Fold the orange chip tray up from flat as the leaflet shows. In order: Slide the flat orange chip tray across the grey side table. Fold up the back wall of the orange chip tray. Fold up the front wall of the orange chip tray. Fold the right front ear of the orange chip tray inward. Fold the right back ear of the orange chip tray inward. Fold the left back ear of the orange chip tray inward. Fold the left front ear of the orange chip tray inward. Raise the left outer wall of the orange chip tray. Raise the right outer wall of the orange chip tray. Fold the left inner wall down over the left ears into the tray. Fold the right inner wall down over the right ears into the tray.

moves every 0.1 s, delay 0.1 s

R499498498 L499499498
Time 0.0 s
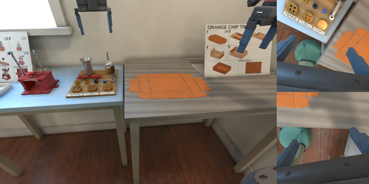C537 R603539364500600500593500536110e672490258 L454533402500600500593500536110e372497308

B500504497
B502513488
R499498498 L499498498 B504526476
R497497498 L497498498 B507538464
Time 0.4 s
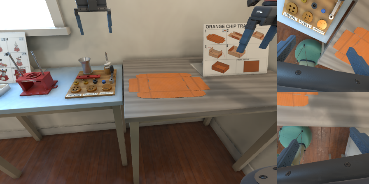C537 R602540364500600500593501536110e672490260 L454533402500600500593501536110e371497306

B509548455
B510555448
B511561442
B512564440
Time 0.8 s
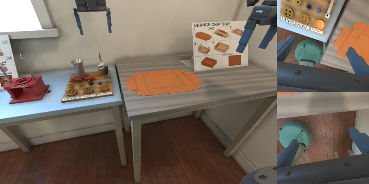C537 R602539364500600500593500536110e674489264 L454533402500600500593500536110e372497305

B511562442
B511560443
B509552451
B507544459
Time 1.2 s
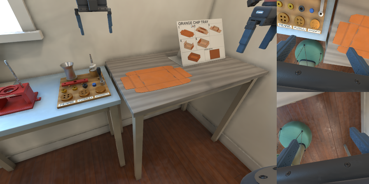C536 R603539365500600500593500536110e675490263 L454533402500600500593500536110e373497306

B505532471
B503519482
hold
hold
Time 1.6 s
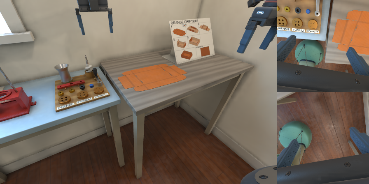C536 R603539365500600500593500536110e674490259 L455533403500600500593500536110e374497308

hold
hold
hold
hold
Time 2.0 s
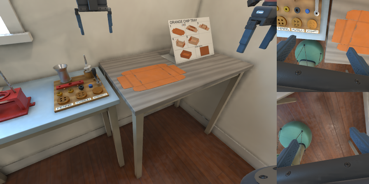C537 R602540364500600500593500536110e672490258 L454533402500600500593500536110e372497308

hold
hold
hold
hold
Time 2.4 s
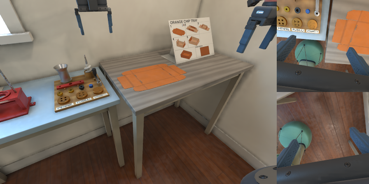C537 R603540364500600500593500536110e672490258 L455533402500600500593500536110e372497308

R487505514500507500460 L501506501500500500460
R475511531500514500460 L504514505500499500460
R470516540500516500460e481481553 L505519509500499500460
R470515540501517500460 L506518508500499500460
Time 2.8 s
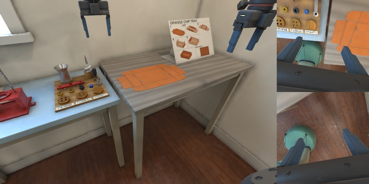C536 R596543373500600499597500524072e670487268 L456537404500600500593500537074e373499310

R470514537501517500460 L506515505501499500460
R471512535501517500460 L506515504501499500460
R470513536501517500475e467479549 L506516504500499500473e509510511
R470514538501517501500e463479549 L506517506e510510511
